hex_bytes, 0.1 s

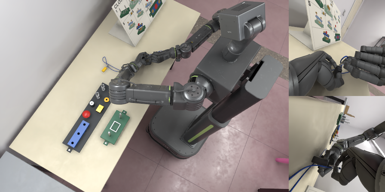R 131 1223 704, -82 36 45, -53 -18 -83, 0, tips 15 31 90, 16 45 92, 6 37 53, -8 35 47, -18 35 43. L 137 1264 705, 89 40 20, 24 -5 -97, 7, tips 15 -24 91, 15 -51 92, 5 -38 52, -9 -36 47, -18 -35 43. Base. Camera 1292, 7 94 35, 100 -8 0

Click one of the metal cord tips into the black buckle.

800800800800800800FFF800800800800800800800800800800800800800800800800800800800800800FFF800800800800800800800800800800800800800800800800800800
